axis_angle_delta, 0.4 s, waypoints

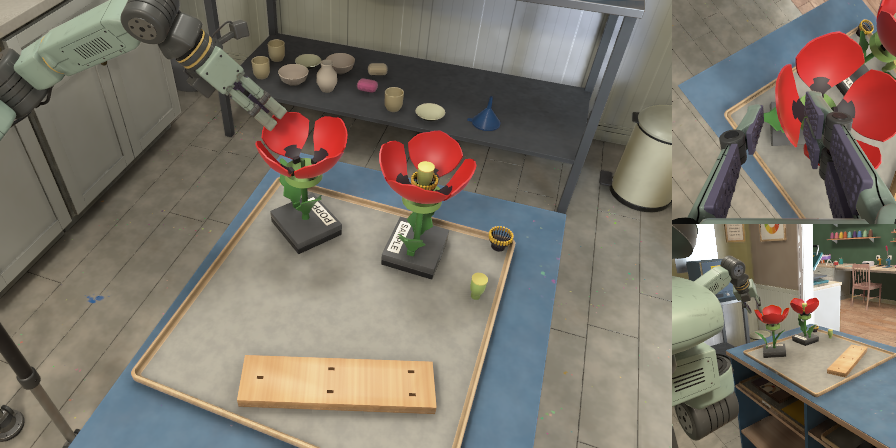R 662 452 242, 52 34 -78, 74 -63 22, 38. Base. Camera 1080 -327 816, -25 67 -70, 94 35 0

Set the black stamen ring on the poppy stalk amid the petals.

position: -1.3 -1.4 2.9; rotation: -0.12 0.41 -0.90 13.5; gripper: 5.7
base: 0.0 0.0 0.0
